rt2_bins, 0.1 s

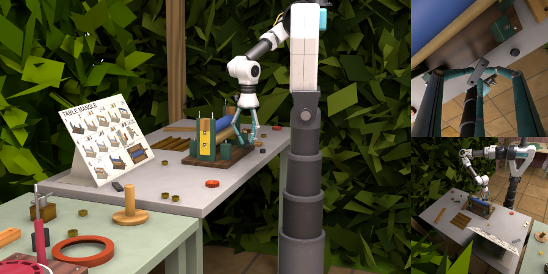R 226 -319 72, 0 0 -100, -98 -21 0, 25, tips 0 -21 199, 16 10 198, -15 10 198. Base. Camera 6 1903 634, 17 -96 -24, -98 -17 -1

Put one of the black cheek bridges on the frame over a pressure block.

0 132 121 139 128 128 142 239 128 128 128 128 128 128 128 128 128 128 128 128
